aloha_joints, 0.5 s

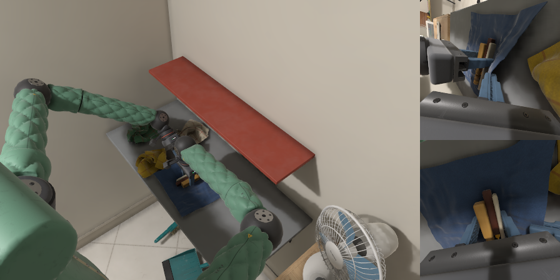R joints 74 -15 -103 70 -103 77 -92, 620 428 22, 1 0 -100, -1 100 0, 46. L joints 71 79 -102 96 142 -54 -11, 635 505 53, 4 -76 -65, -4 64 -76, 2. Torso joints 753. Base. Camera 208 -330 1164, 39 57 -72, 82 -57 0
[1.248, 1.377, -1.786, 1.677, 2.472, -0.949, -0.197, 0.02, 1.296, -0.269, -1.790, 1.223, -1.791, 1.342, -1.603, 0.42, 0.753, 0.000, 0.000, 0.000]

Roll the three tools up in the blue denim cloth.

[1.245, 1.377, -1.785, 1.674, 2.479, -0.952, -0.204, 0.00, 1.292, -0.271, -1.793, 1.217, -1.792, 1.339, -1.607, 0.55, 0.753, 0.000, 0.000, 0.000]
